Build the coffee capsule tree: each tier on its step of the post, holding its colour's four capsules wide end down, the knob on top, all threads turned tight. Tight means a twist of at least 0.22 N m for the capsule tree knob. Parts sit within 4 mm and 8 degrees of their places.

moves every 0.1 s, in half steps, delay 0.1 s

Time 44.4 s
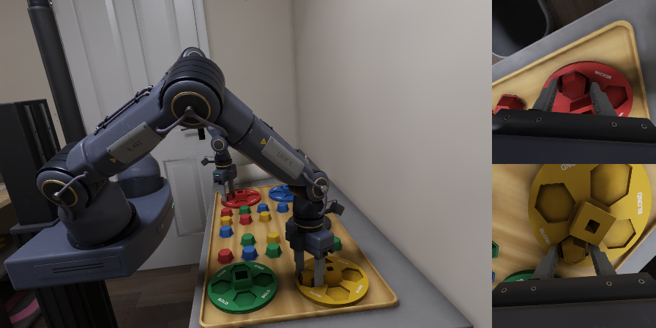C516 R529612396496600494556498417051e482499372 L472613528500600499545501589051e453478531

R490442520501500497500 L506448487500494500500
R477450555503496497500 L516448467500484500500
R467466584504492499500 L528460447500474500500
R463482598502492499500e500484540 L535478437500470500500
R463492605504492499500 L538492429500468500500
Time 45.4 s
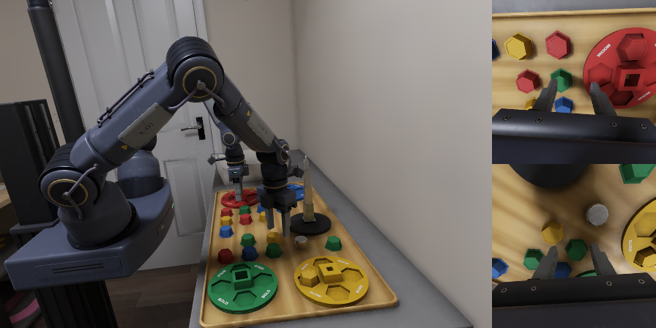C516 R514605439499600499565500424051e481491394 L488605500500600500501500600051e459474508

R483516540502496499500 L514516474500486500500
R492506518 L504506488
hold
hold
hold
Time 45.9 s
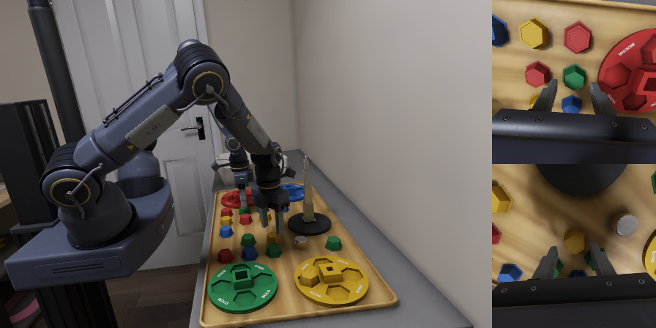C516 R512607444499600500566500425051e482493398 L490607496500600500494500600051e461476504

R500516500499502498500 L498516501
R500532500 L498532501499498498500
R499534498 L500534500
R497526499 L500528500
R497514499 L498514501
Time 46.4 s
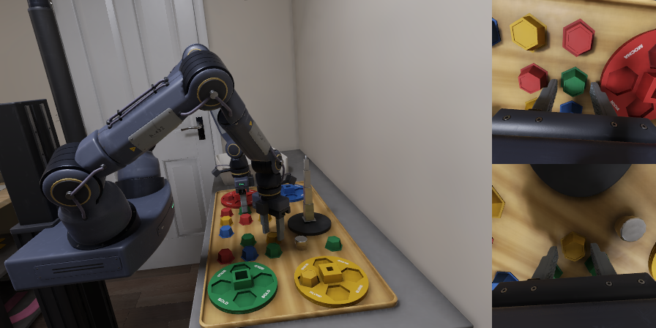C516 R512614444500600500566500425051e484496400 L490614496500600500494500600051e466480503

hold
L497498499
hold
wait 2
R497498499502500499480 L497498499500500500480
hold
